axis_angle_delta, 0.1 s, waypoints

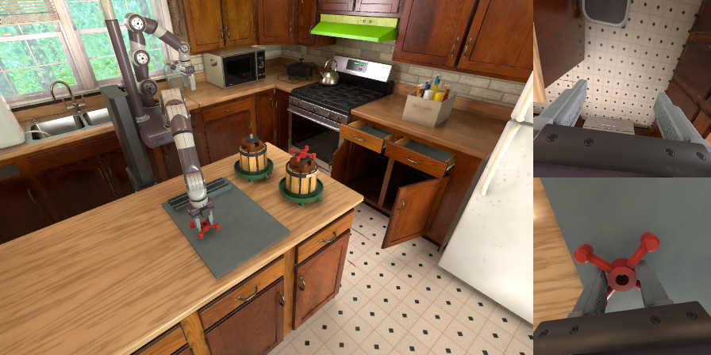R -82 -689 968, 1 0 -100, 100 3 1, 44. L 318 186 1273, 1 -1 -100, 1 100 -1, 94. Base. Camera -373 -1528 1777, 49 66 -57, 79 -61 -3

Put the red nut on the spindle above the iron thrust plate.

right position: 0.9 0.6 1.7; rotation: -0.04 0.21 -0.98 0.9; gripper: 3.4
left position: 0.0 0.0 0.0; rotation: -0.98 -0.16 0.11 0.2
base: 0.0 0.0 0.0
